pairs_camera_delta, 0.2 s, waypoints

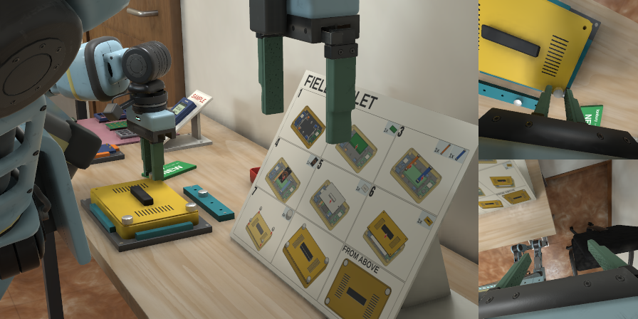R 58 -41 718, 3 95 30, 42 26 -87, 110. L -162 22 1491, 3 95 31, -54 -24 80, 25. Base. Camera 1283, -3 -95 -31

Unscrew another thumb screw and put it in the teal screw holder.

R: position x=+0 y=+0 z=+0 | L: position x=+0 y=+1 z=+0 grip=-16
